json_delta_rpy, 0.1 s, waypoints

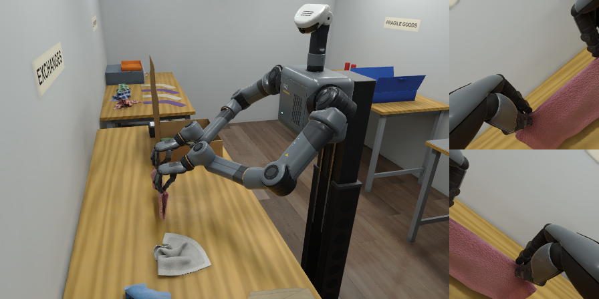R 633 -232 167, 35 2 -94, 94 1 35, 2, tips 16 34 124, 24 51 125, 6 53 126, -13 48 121. L 632 -48 164, 33 -3 -94, -94 8 -33, 0, tips 16 -37 124, 24 -54 126, 6 -53 126, -13 -48 121. Base. Camera 691 1153 860, -23 -88 -41, -97 25 1

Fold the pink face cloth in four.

{"right": {"position": {"x": -1.7, "y": -0.7, "z": -1.2}, "rotation": {"roll": 0.0, "pitch": 0.1, "yaw": -0.1}, "grip": 0.00, "thumb": {"thumb_x": 5.4, "thumb_y": 38.0, "thumb_z": -18.2}, "index": {"index_x": -2.2, "index_y": -23.1, "index_z": -11.7}, "middle": {"middle_x": 0.0, "middle_y": -13.8, "middle_z": -7.7}, "ring": {"ring_x": 0.4, "ring_y": 0.5, "ring_z": 0.2}}, "left": {"position": {"x": 0.1, "y": 2.9, "z": 0.0}, "rotation": {"roll": 0.3, "pitch": 0.1, "yaw": 0.1}, "thumb": {"thumb_x": 5.9, "thumb_y": -36.1, "thumb_z": -17.8}, "index": {"index_x": -2.1, "index_y": 25.1, "index_z": -12.3}, "middle": {"middle_x": 0.0, "middle_y": 12.5, "middle_z": -6.8}, "ring": {"ring_x": 0.5, "ring_y": 0.4, "ring_z": -0.2}}}
